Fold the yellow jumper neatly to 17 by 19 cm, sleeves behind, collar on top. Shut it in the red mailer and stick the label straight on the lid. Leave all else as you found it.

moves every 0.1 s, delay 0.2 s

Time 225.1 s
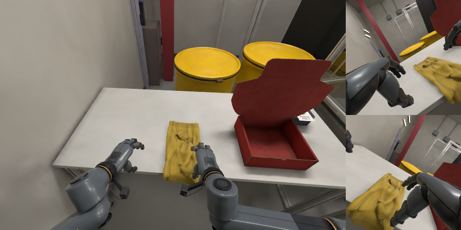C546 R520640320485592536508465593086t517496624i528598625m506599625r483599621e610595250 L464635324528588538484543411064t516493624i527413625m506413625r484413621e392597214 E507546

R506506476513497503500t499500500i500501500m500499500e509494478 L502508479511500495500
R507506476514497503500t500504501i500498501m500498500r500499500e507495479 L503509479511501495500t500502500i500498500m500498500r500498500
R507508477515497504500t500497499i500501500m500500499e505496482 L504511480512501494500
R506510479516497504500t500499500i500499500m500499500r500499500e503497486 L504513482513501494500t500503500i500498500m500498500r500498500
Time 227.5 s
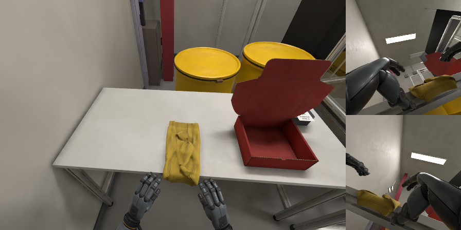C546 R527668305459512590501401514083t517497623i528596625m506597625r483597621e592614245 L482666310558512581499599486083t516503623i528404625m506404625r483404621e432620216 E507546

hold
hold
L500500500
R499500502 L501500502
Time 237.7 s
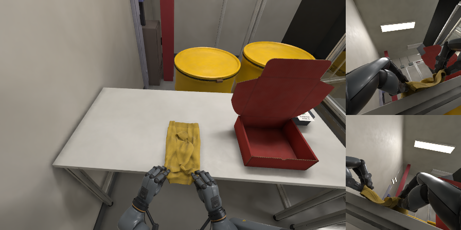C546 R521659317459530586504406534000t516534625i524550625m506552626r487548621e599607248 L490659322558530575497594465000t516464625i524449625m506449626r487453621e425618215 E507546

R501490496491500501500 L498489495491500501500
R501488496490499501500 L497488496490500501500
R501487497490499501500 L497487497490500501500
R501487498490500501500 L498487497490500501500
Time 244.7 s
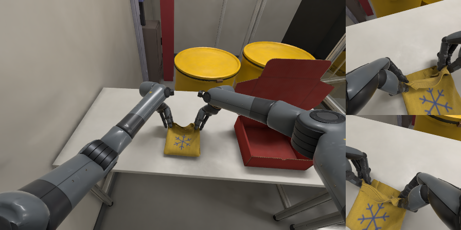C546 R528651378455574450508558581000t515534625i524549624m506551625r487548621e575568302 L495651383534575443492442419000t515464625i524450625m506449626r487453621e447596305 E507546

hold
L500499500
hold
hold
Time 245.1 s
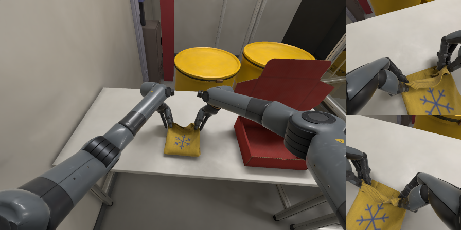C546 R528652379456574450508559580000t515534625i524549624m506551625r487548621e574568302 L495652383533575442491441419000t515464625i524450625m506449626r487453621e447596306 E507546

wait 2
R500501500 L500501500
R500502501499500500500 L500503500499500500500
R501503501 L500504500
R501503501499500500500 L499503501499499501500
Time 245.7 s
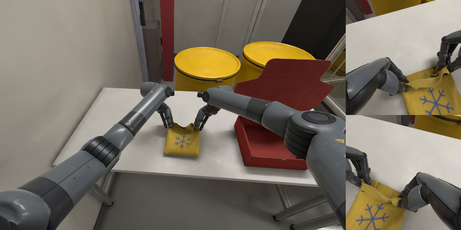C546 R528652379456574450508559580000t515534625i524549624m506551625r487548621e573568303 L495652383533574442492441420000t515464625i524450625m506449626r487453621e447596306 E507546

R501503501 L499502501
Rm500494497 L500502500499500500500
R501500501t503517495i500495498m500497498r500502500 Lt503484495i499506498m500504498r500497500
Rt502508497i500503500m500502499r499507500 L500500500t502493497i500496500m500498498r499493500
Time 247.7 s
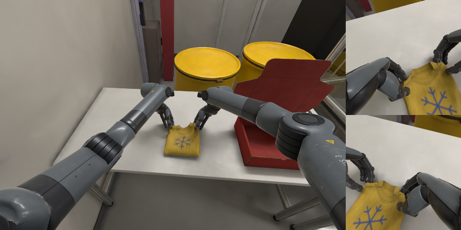C546 R529654380456574449508560580021t517528623i525566624m506566625r486566621e570570303 L495654384533573441492440421021t517472623i525434624m506434625r486434621e449594307 E507546

Ri500503500m500503500r500503500 Lt500503500r500497500
R501499501 L500500501t500503500r500497500
hold
Rt500499500i500502500m500501500r500502500 Lt500502500i500498500m500499500r500498500
R500500501501500500500m500501500 L500500501502500500500m500499500r500499500
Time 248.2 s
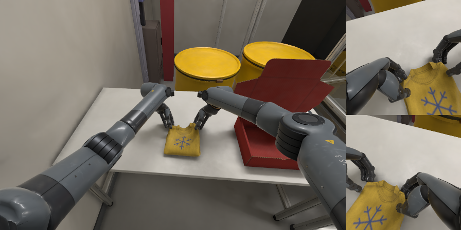C546 R529653380456574449508560580027t517525623i525568624m506569625r485569621e570570303 L495654384533573441492440421027t517475623i525432624m506431625r485431621e449593307 E507546

R500499503502500499500t500498500m500501500 L499499503503500501500m500498500r500499500
R501498505503499498500m500501500 L499497505504501501500m500499500
R501496508504499498500i500501500m500501500 L500496508504501501500t500501500m500499500r500499500
R502495510505499499500 L500496510504501501500
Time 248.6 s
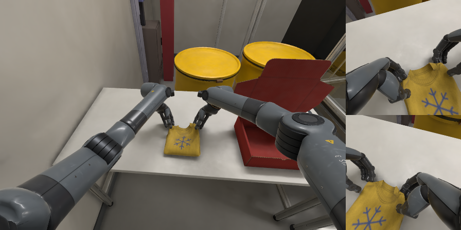C546 R529653381457575450508558581029t517524623i526570624m506570625r485571621e570570303 L495653385533575443493442419030t517476623i526430624m506430625r485430621e449594307 E507546

R502494511505499499500t500499501m500501500r500501500 L501495511505501501500t500501500i500499500
R502494511504500498500 L501494511505501500500
R502493511504500498500i500501500m500501500 L500493511504500500500t500501500m500499499r500499500
R502492509504499498500 L499492510504500501500m500499499
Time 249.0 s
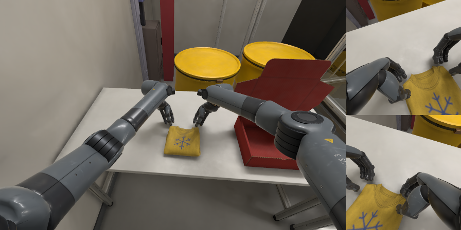C546 R530651385459579455508553585032t517522623i526571624m506571625r485571621e568569304 L495652390531580448492447415031t517477623i526429624m506429625r485429621e450591309 E507546

R502492507504499499500t500499500i500501500m500501500r500501500 L499492507505501501500t500502500i500499500m500498500r500499500
R503492506506499499500m500501500 L499492505506501501500r500499500
R503491504507500498500t500498500i500502500m500502500r500502500e518488497 L498491504507500501500t500502500i500498500m500498500r500498500
R503489502508500498500e521485498 L497489503508500500500m500499500
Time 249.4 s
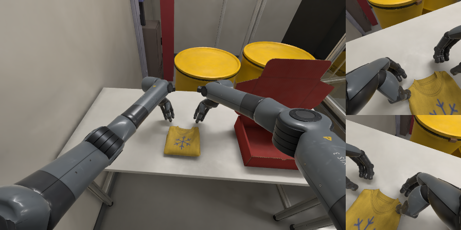C546 R531648389461583459509547588033t517522624i526572624m506572625r485572621e570567304 L495648394530583453491453412033t517478623i526429624m506428624r485428621e449591309 E507546

R504487501508500498500t500498500m500502500r500502500 L496487502508500500500t500502500i500498500m500498500r500498500
R504486501508500499500i500501500 L496487501508500500500
R504485501508500499500t500498500i500501500m500502500r500502500 L496485502508501500500t500502500i500498500m500498500r500499500
R505485500507499498500i500501500m500501500 L496485502507501500500
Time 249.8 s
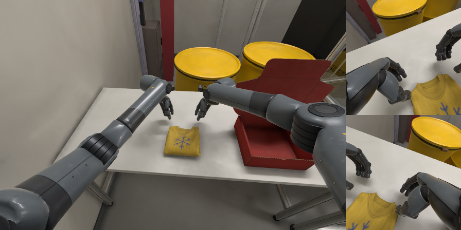C546 R532644391464588469510536593037t516520624i526574624m506574625r485574621e579561302 L493643395529588463492464407037t517480623i526427624m506426624r485426621e444596306 E507546

R505484500507499499500t500498500i500502500m500501500 L495484501507500500500t500502500i500498500r500499500
R505483499507500499500m500501500r500501500 L494484500507500500500m500499500r500499500
R504484499506500499500 L495485500507500500500
R502490499 L497491500
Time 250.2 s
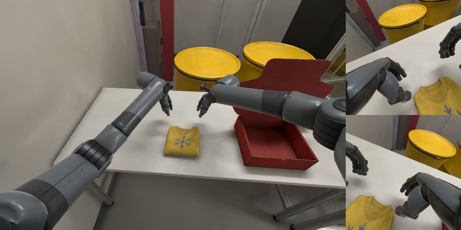C546 R535637391466592479510526596040t516518624i526575625m506575625r485575621e586555300 L491637396528592473491474404040t516482623i526425624m506425624r485425621e439599303 E507546

R501498499501500500500 L499497500
hold
hold
R497500496500502499500t500499500i500501500m500501500r500501500e500493500 L495498498501501500500m500499500r500499500
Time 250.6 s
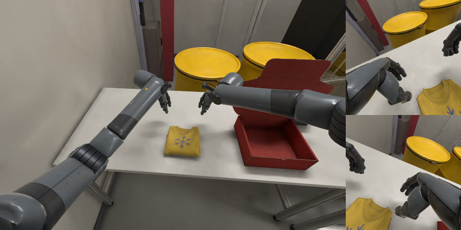C546 R535634391467593483510521597042t516518624i526576625m506576625r485576621e588554299 L490634397528593477491479403042t516482623i526424624m506424624r485424621e438600302 E507546

R494499491500505498500t500498500i500502500m500502500r500502500e501493501 L489495495503501500500t500502500i500499500r500498500
R491498489500507497500t500497500i500503500m500503500r500503500e502493499 L484494493503501500500m500499500
R489500487500508497500i500502500m500502500 L482493492503501500500t500503500i500498500m500498500r500498500
R489501486501509497500t501496500i500503500m500503500r500503500 L480493491504501500500
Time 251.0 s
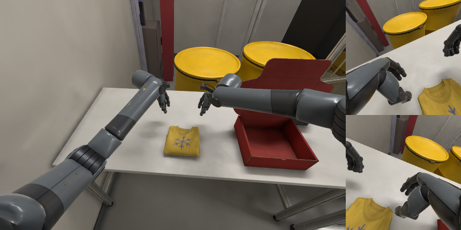C546 R534634389468594485515521597044t516517624i526577625m506577625r485577621e589552298 L487633395528594479490481402043t516483623i526424624m506423624r485423621e434602300 E507546

R488501485501510496500t501498500i500502500m500502500 L479492490504502500500t500502500i500497500m500497500r500497500
R487501483500511496500t500496500i500504500m500504500r500504500 L478492489504502500500
R486502482499512496500t500498500i500502500m500502500r500502500 L477492487505502500500t501502500i500497500m500498500r500497500
R486503482499513495500t500494500i501505500m500505500r499506500 L476493486505502500500t501502500m500498500
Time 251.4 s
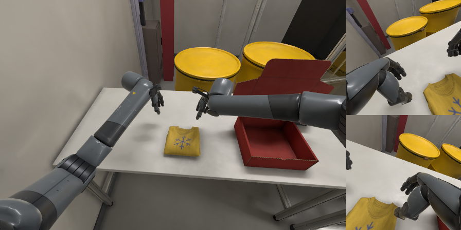C546 R529634383472595490530519594050t517513624i527580625m506580625r484580621e589551298 L479630392528595484488487402048t516485623i526421624m506421624r485421621e427606294 E507546

R485503483500513495500t500498500i500502500m500502500r500502500 L476493485505502500500t500503500i500498500m500498500r500498500
R486503483500514495500t500493500i501507500m500507500r499506500e487499507 L477493483505502500500t500503500i500498500m500498500r500498500
R487504483500514495500t500498500i500502500m500502500r500502500e484500509 L478494482506502500500m500498500r500498500
R487504484500514494500t500493500i501507500m500507500r499507500e482501508 L480495480506502500500t500503500i500497500m500497500r500497500
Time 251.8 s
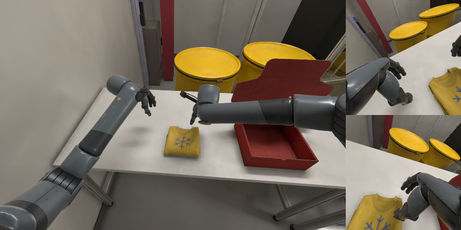C546 R523635376477597495548516586058t517509624i527584625m506584625r484585621e585551300 L469627386527596491485495401053t517488623i527419624m506419624r484418621e418609285 E507546

R487505485500515494500t500497500i500503500m500503500r500503500 L482495479506502500500m500498500
R487505486500516494500t500492500i501508500m500508500r499508500 L484497478506502500500t500503500i500497500m500497500r500497500
R489506487500515494500t500497500i500503500m500503500r500503500 L486499478506502500500
R490506490500515494500t500492500i501507500m500507500r499507500 L489500477507501498500t500503500i500497500m500497500r500498500
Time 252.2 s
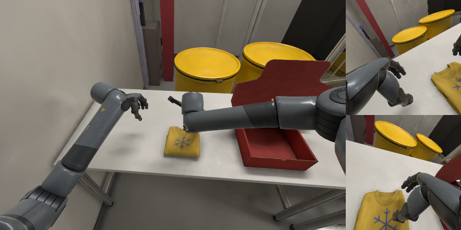C546 R518638369484599500568511573070t517504624i528590625m506590625r484590621e577554304 L460625378527596500482505402058t517491623i527416624m506416624r484416621e411613273 E507546

R491507491500515494500t500496500i500503500m500504500r500503500 L491501475508501497500t500502500
R492507492500512496500t500495500i500505500m500505500r500505500 L492501473508501497500t500502500m500498500r500498500
R493508493500508497500m500503500 L492501473508501496500t500502500i500499500r500498500
R494511495499505498500 L492502473508501496500i500498500m500498500r500498500
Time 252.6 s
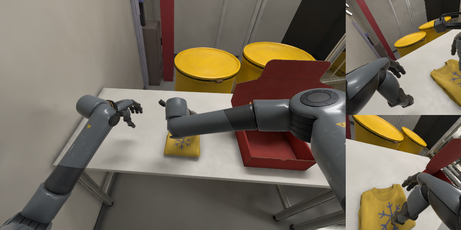C546 R514641365493600502583504556084t516496624i528597625m506597625r483597621e568557306 L455625367530595510481517403064t517493623i527413624m506413624r484414621e408616257 E507546

R494513495499503498500t500499500i500501500r500502500e486506502 L493503472508500497500t500502500r500498500
R495514496499503498500 L493504472508500497500
R496515497499503499500m500501500 L493503473507501497500t500502500i500499500m500498500r500498500
R497517496499503499500 L495504474507501497500
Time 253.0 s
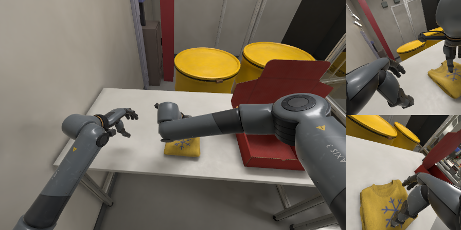C546 R511645363497600502587502550089t516494624i528600625m506599625r483600622e562560307 L452625356535591522481530406067t517495623i527411624m506411624r484411621e407617238 E507546

R497517497500503499500 L496505475507500497500i500498500
R497516498500503499500 L496505476506500497500
R498515498500503499500t500499500 L496504477506500497500t500501500m500499500r500499500
R498514499500502499500 L497505479505501497500
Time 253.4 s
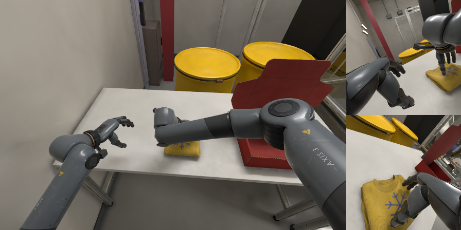C546 R510652362498600501589501545090t516494624i528600625m506600625r483600622e557565306 L450627345539587532482540410070t516496623i528410624m506410624r484410621e408613221 E507546

R499513499499502499500 L497505480504501498500t500501500
R499512499 L498504483504501498500
R500509500500501500500 L499504486503500499500
R500506500 L500503492502500499500
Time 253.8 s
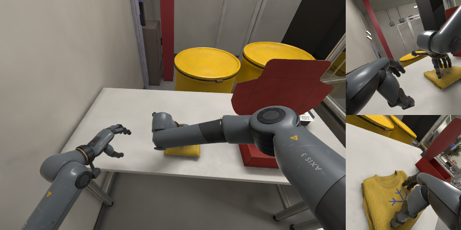C546 R509658361500600500591500542090t516493624i528600625m506600625r483600622e554569305 L449629336542583538483548414072t516497623i528409624m506409624r483409621e407607209 E507546

Rt501500500
hold
R500500500
Rm500501499
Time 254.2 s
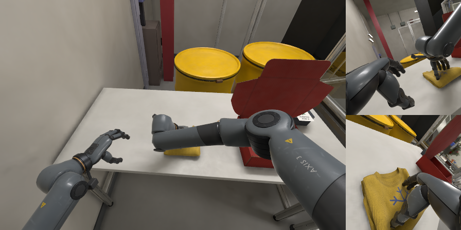C546 R509660361500600500591500542090t517493624i528600625m506600625r483600622e553570305 L448629334543581540484550415072t516497623i528409624m506409624r483409621e407606207 E507546

hold
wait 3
R500502500
hold
R500503500
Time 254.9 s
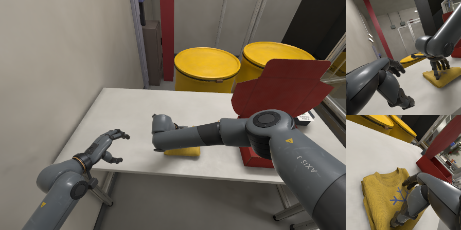C546 R509660361500600500591500542091t517493624i528600625m506601624r483600622e553570305 L448630334543581540484550415072t516497623i528409624m506409624r483409621e407606207 E507546

Rm500500501
R500502500
hold
R500502500i500501500
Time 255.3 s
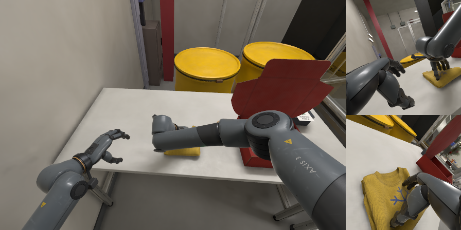C546 R509661361500600500591500542091t517493624i528600625m506601625r483600622e553571305 L448630334543581540484550415072t516497623i528409624m506409624r483409621e407606207 E507546

R500503500
hold
R500502500500499500500
R500502499500496500500t499500500r500500499
R500502498500492500500
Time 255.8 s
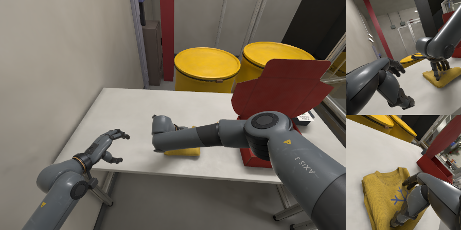C546 R509661361500600500591500542091t517493624i529601625m506601625r483600622e553571305 L448630334543581540484550415072t516497623i528409624m506409624r483409621e407606207 E507546

R500502498500490500500r500501499
R500502498500489500500i500499500m500499499r500501500
R500503498500488500500
R500503497500488500500
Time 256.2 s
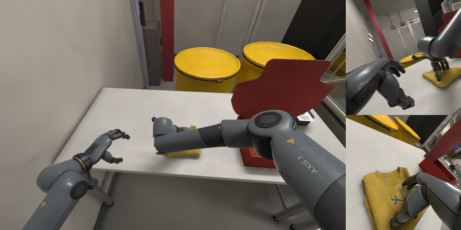C546 R509662361500600500585500552091t517493624i529601625m506601625r483601621e556570305 L448630334543581540484550415072t516497623i528409624m506409624r483409621e407606207 E507546

R500502497500488500500
R500503497500487500500
R500503497499486500500
R500503497499486500500m500501501
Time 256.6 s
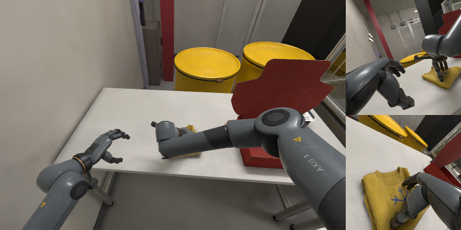C546 R509662360500600500575499566091t517493624i528600625m506600624r483601621e560568305 L448630334543581540484550415072t516497623i528409624m506409624r483409621e407606207 E507546

R500503496500486500500
R500503496500486500500t499501500r500499500
R500503497500486500500
R500503497500486500500
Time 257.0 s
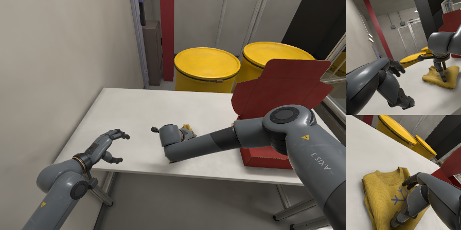C546 R509662358501600500560499580091t517493624i528600625m506601625r483601621e565566305 L448630334543581540484550415072t516497623i528409624m506409624r483409621e407606207 E507546

R500503496499485500500
R500503496499485500500
R500503496500485501500
R500503497500485501500
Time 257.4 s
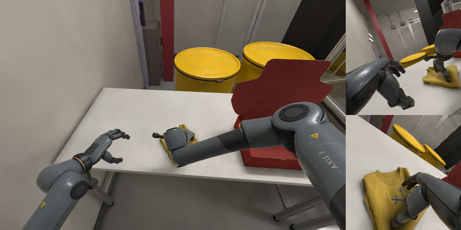C546 R509662357501600500542500591091t517493624i528600625m506601625r483600621e569564305 L448630334543581540484550415072t516497623i528409624m506409624r483409621e407606207 E507546

R500504496500485500500t499500500i500500501
R500503496500486500500
R500503496499486500500
R501504497499486500500
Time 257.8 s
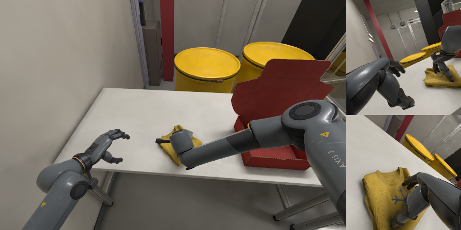C546 R508662356501600501522499597091t517493624i529601625m506601625r483600621e573562304 L448629334543581540484550415072t516497623i528409624m506409624r483409621e407606207 E507546

R500503497500486500500i500502499m500499500
R500503496500487500500
R500504496499487500500
R501504497499488500500i500504498
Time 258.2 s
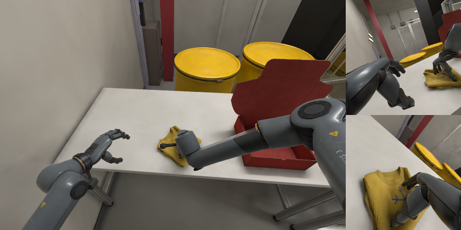C546 R508662355501600501503499600091t517493624i528600625m506601625r483600621e577561303 L448629334543581540484550415072t516497623i528409624m506409624r483409621e407606207 E507546

R500503497500488500500t499499500
R500503497500489500500i501505497
R501504497499489500500i501506497
R501504497499491500500i501506496
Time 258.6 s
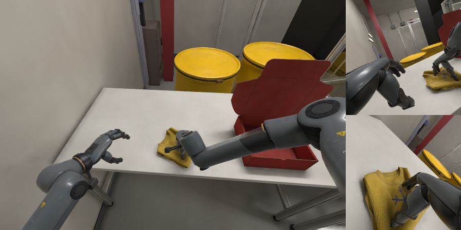C546 R508662354501600501486499599091t517493624i528599626m506601624r483600621e579559303 L448629334543581540484550415072t516497623i528409624m506409624r483409621e407606207 E507546

Ri501507496
Ri501506496
Ri500503498
Rt500499500i500500499
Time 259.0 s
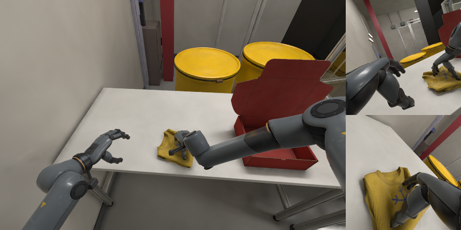C546 R508662353501600501476500597093t516493624i529605622m506601624r483600621e580559302 L448629334543581540484550415072t516497623i528409624m506409624r483409621e407606207 E507546

Ri500496502
Ri499493504
Ri499495503
Ri500496502
Rt500501500i500497501
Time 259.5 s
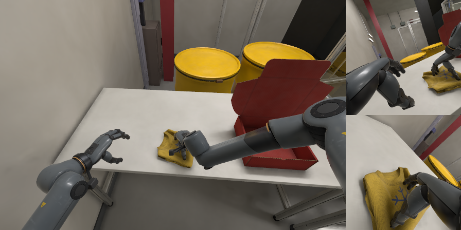C546 R508662353501600501476500597093t517492624i529603624m506601624r483600621e580559302 L448629334543581540484550415072t516497623i528409624m506409624r483409621e407606207 E507546

hold
Ri500497501
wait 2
R500503499499499500500
R500504499499497500500
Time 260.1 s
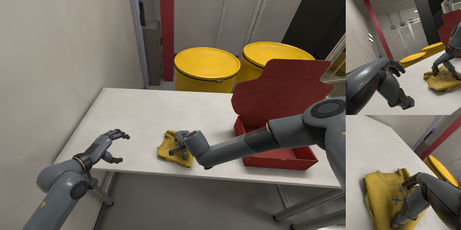C546 R508662353501600501476499597091t517492623i528600625m506601624r483600621e580559302 L448629334543581540484550415072t516497623i528409624m506409624r483409621e407606207 E507546

R501504499500493500500
R501503499500490500500i500498500m500500501
R501504499499489500500t500501500
R501504499499489500500
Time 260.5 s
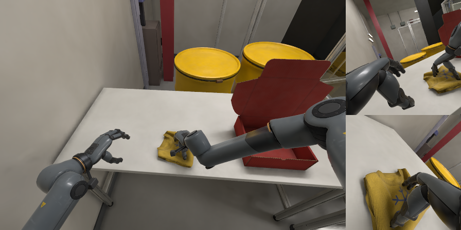C546 R508662353501600501468499595091t517492623i528600625m506600625r483600621e582558302 L448629334543581540484550415072t516497623i528409624m506409624r483409621e407606207 E507546

R501503499499489501500
R501504499499488501500t500502500
R501504499499487500500
R500504499500487500500i500500501
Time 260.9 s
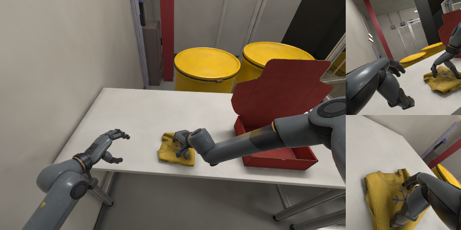C546 R508662353500600501453500588090t517493623i528599625m506600625r483600621e583558301 L448629334543581540484550415072t516497623i528409624m506409624r483409621e407606207 E507546

R500504499500487500500t499503501m500501500
R501503499499486500500t499504501
R501503498499486500500i500499500
R501504498499486500500i500502499m500500499
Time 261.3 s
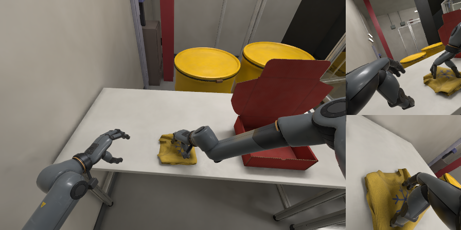C546 R508662353500600501437499578089t518494623i528600625m506601625r483600621e584557301 L448629334543581540484550415072t516497623i528409624m506409624r483409621e407606207 E507546

R500504498499485500500
R501503499499485500500i500505498
R501503499499485500500t499502500i501505497
R500504498500485500500i501506496
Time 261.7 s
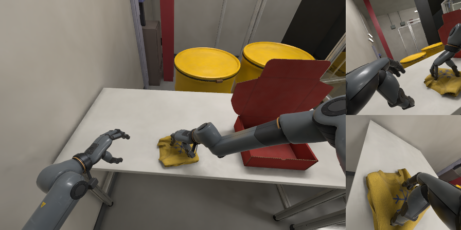C546 R508662352500600500422500563087t517496624i528599626m506601624r483600621e584556301 L448629334543581540484550415072t516497623i528409624m506409624r483409621e407606207 E507546

R500504497500485500500
R501503498499485500500i500501498m500500501
R501503498499484500500i500498500
R500503498500484500500i500496501r500501500
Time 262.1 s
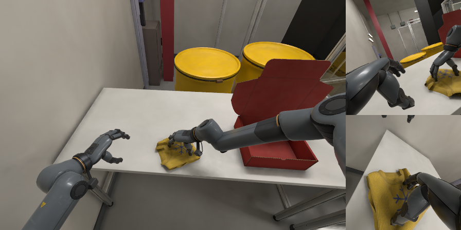C546 R508662352500600500411500545090t518496624i529604622m506601624r483600621e582555302 L448629334543581540484550415072t516497623i528409624m506409624r483409621e407606207 E507546

R500503498500484500500i499495502
R501504498499484500500i499495502
R501504497499485500500
R500503496500485500500i500498501
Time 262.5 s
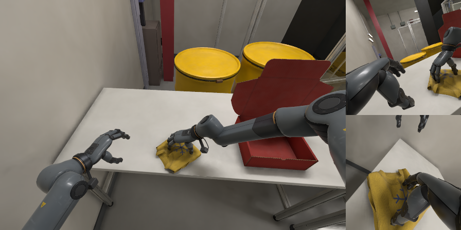C546 R508662351500600500403500523087t517496623i528600624m506601625r483601621e579555303 L448629334543581540484550415072t516497623i528409624m506409624r483409621e407606207 E507546

R500503496500484500500i500500501
R501504496500484500500
R501504496499485500500i500501501
R500503495499485500500
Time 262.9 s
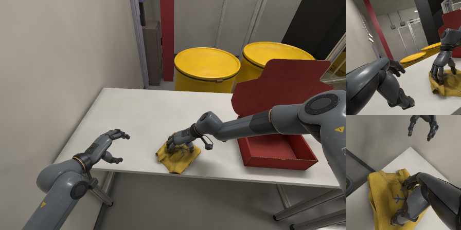C546 R508662350499600500400499502087t517496623i528600625m506601625r483601621e577556304 L448629334543581540484550415072t516497623i528409624m506409624r483409621e407606207 E507546

R500503495500485499500
R500504494500485499500
R500504494499485500500
R500503494499485500500
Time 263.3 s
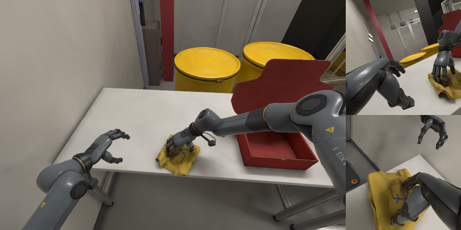C546 R508662348500600500402500480088t517496623i528600625m506601625r483601621e573557305 L448629334543581540484550415072t516497623i528409624m506409624r483409621e407606207 E507546

R500504494500486500500m500499500
R500504494500489499500
R500503493499493499500
R500503492499495500500i500500499
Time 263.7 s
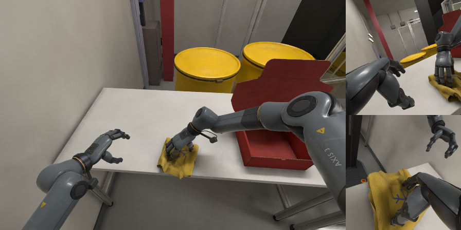C546 R508662346499600500407500463088t517496623i528600625m506601625r483601621e570558306 L448629334543581540484550415072t516497623i528409624m506409624r483409621e407606207 E507546

R500504492500497500500
R500503491500497500500
R500503491
R499503491499497499500t501502501i500501500
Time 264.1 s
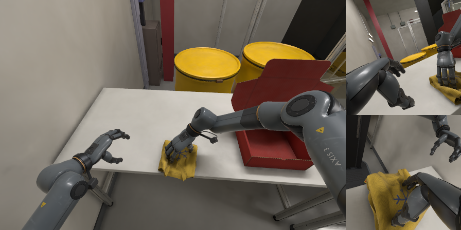C546 R508662343499600500409499458088t516496623i528600624m506600624r483601621e570557306 L448629334543581540484550415072t516497623i528409624m506409624r483409621e407606207 E507546

R499503491499497499500
R500503491500497500500t502502500
R500503492500498500500t502502500
R500503494
